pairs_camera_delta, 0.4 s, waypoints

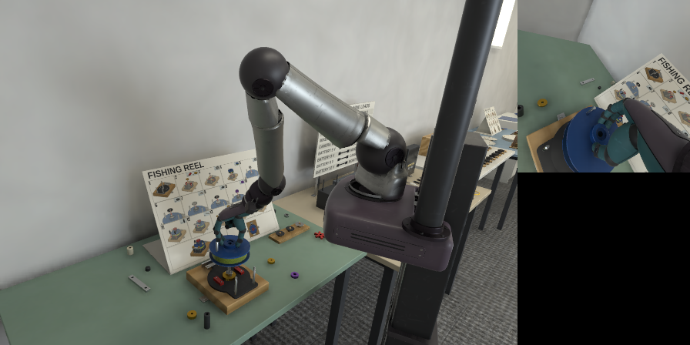R -87 207 1043, -5 93 35, -96 -15 25, 32, tips 15 22 124, 24 69 125, 6 69 125, -10 43 56, -22 42 51. Base. Camera 732, 6 -93 -35

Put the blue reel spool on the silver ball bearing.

position x=-1 y=+10 z=+4 grip=-15 thumb thumb_x=+2 thumb_y=+21 thumb_z=-5 index index_x=-3 index_y=-13 index_z=-3 middle middle_x=+1 middle_y=-11 middle_z=-3 ring ring_x=+0 ring_y=-1 ring_z=+0 little little_x=+0 little_y=+0 little_z=+0
